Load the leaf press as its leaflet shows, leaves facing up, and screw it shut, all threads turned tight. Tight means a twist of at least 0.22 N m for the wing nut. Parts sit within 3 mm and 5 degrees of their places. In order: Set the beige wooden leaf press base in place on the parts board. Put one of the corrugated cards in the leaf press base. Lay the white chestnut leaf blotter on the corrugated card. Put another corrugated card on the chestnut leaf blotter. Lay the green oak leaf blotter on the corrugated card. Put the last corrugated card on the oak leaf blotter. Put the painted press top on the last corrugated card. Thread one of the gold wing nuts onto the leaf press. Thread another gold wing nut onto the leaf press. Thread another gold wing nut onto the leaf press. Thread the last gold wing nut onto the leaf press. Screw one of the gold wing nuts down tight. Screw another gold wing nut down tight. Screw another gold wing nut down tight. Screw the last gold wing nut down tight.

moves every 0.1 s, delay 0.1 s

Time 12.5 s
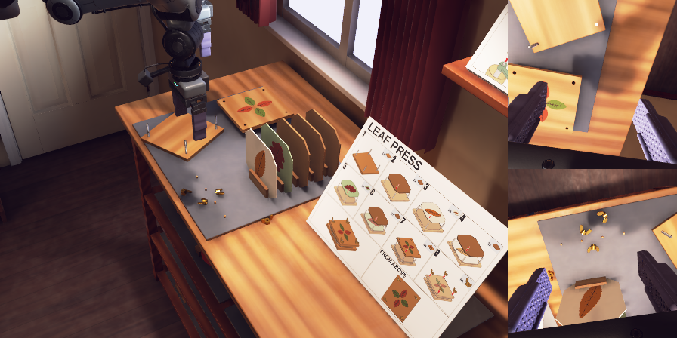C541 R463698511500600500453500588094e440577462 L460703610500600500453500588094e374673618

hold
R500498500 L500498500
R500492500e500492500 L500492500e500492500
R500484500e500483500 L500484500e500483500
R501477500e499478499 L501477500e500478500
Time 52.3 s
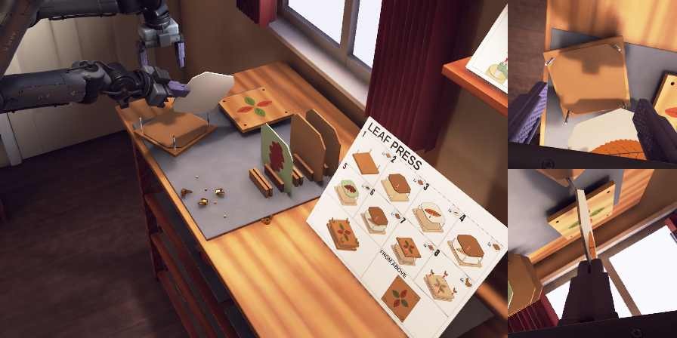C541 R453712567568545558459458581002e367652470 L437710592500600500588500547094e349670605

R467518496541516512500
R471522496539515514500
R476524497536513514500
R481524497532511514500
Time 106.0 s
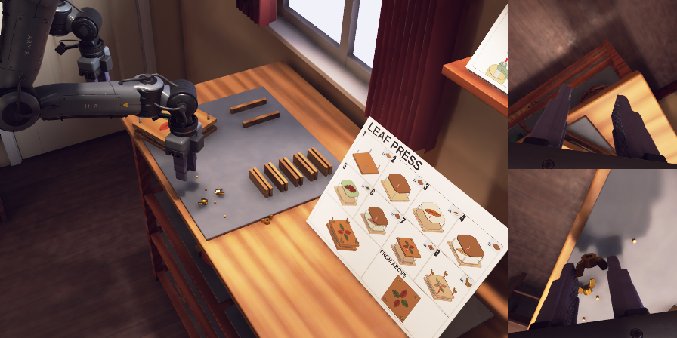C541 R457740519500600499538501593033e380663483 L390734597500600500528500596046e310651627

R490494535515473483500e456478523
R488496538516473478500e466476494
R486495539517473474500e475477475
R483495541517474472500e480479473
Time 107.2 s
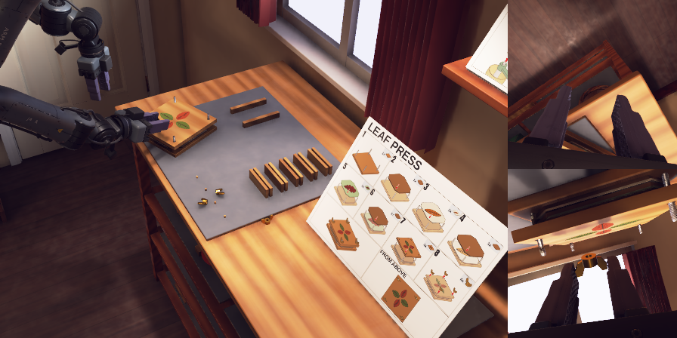C541 R437734567561532573425494566033e363651476 L390734597500600500528500596046e310651627

R493510512510499487500
R496511506508500492500
R498511502505500496500
R500508501502500498500
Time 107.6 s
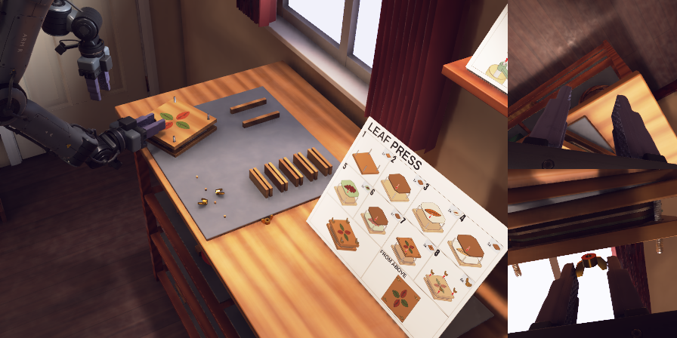C541 R434739571564510576423500564033e373659482 L390734597500600500528500596046e310651627

R500505500501500499515
R500503500500500500500
hold
hold
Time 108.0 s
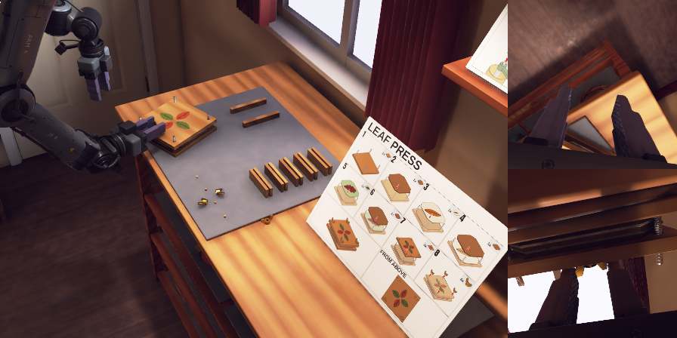C541 R434741572564508576423500564047e376661484 L390734597500600500528500596046e310651627

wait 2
R500500500500500501500
R500500500497500504500
R500500500494500507500
R499500500488501513500
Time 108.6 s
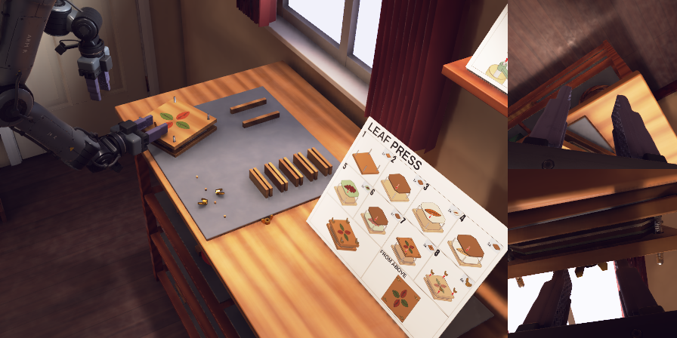C541 R434741572564511576423499564048e374660484 L390734597500600500528500596046e310651627

R499499500483501520500
R499500499479502526500
R500501498475503528500
R499502499473504529500e483491520
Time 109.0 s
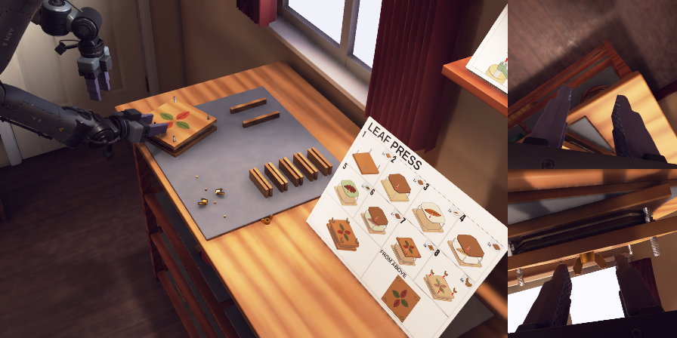C541 R434741571557546568426493566048e363653482 L390734597500600500528500596046e310651627

R498504499473505529500e504507517
R500505499473506528500e523520519
R499505499473506526500e537528528
R498506500475505524500e549532533
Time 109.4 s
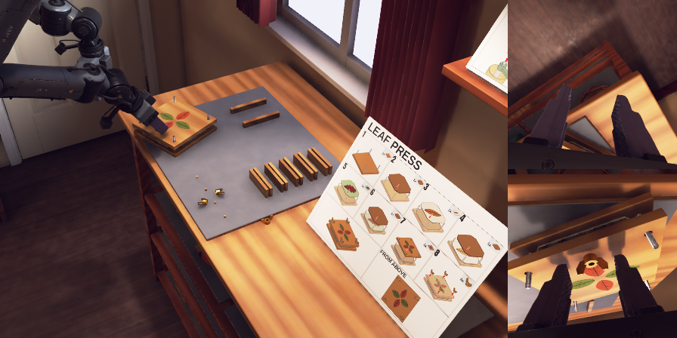C541 R434742570528591532436492576048e367657493 L390734597500600500528500596046e310651627

R497506500477505522500e559531535
R499504500483504516500
R501502501489502509500
R500503498493501504500
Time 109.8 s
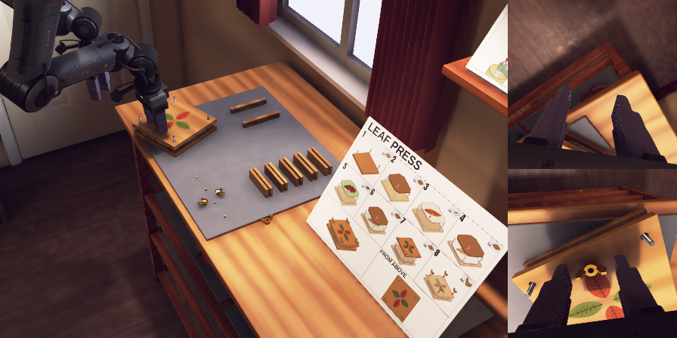C541 R433743571504600506442497582048e383666503 L390734597500600500528500596046e310651627

hold
hold
hold
hold
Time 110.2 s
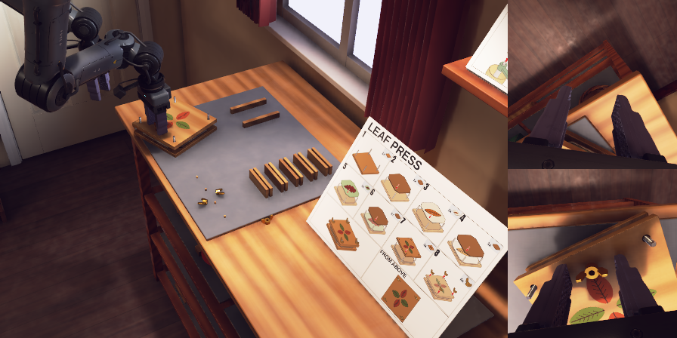C541 R433744570500600500443500582048e389667506 L390734597500600500528500596046e310651627

hold
R500500500500500500460
R500500500500500500460
R500500500500500500460
hold
R500500500500500500460
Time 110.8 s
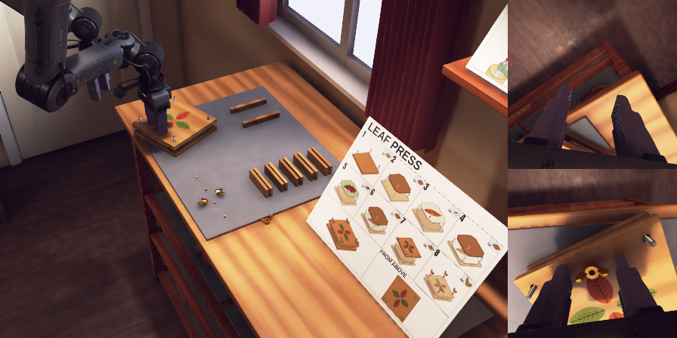C541 R433744570500600500443500582041e390667506 L390734597500600500528500596046e310651627

hold
Re504502496
Re513505487
R501500500e519506480
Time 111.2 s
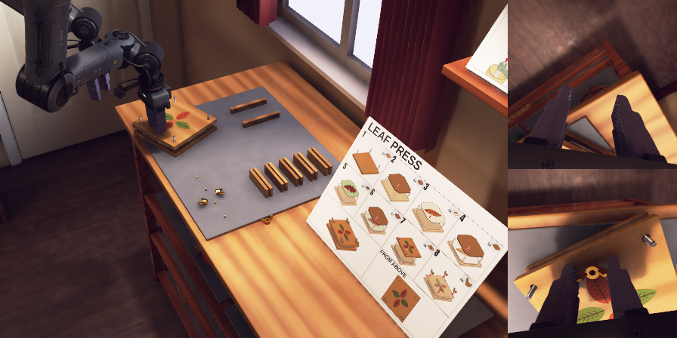C541 R433744570500600500443500582033e390668505 L390734597500600500528500596046e310651627

Re518504479
Re515503480
Re512502482
Re510501484
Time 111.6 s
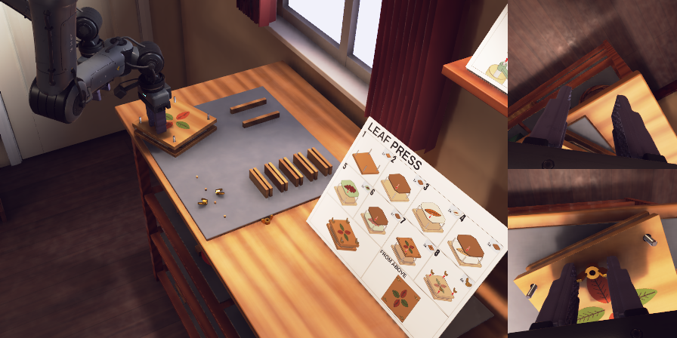C541 R433744570501600500443500582033e399670497 L390734597500600500528500596046e310651627

Re508500486
Re507500487
R500497500e507500489
R500492500e506500492
